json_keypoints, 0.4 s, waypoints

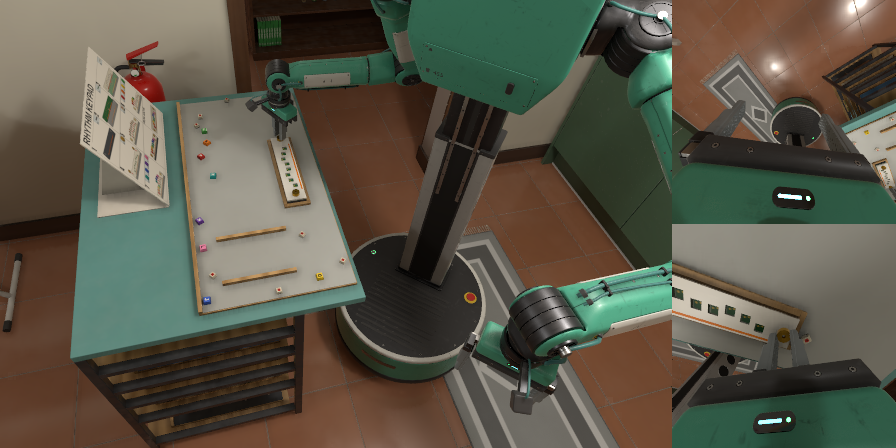R 77 -544 61, 0 -1 -100, -27 -96 1, 18. L 630 245 303, 0 1 -100, 0 -100 -1, 110. Base. Camera 1039 115 1063, -57 -26 -78, -48 87 6
{"right": {"points": [76.7, -543.5, 180.7, 82.0, -526.1, 60.6, 71.7, -562.9, 60.9]}, "left": {"points": [630.0, 244.5, 422.9, 629.6, 180.2, 302.6, 629.8, 310.2, 303.3]}, "base": [0.0, 0.0, 0.000]}

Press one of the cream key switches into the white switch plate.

{"right": {"points": [59.0, -553.7, 200.7, 56.2, -539.3, 80.7, 62.5, -569.0, 80.8]}, "left": {"points": [629.8, 245.0, 423.2, 629.5, 180.4, 303.0, 629.7, 310.4, 303.4]}, "base": [0.0, -0.2, -0.001]}
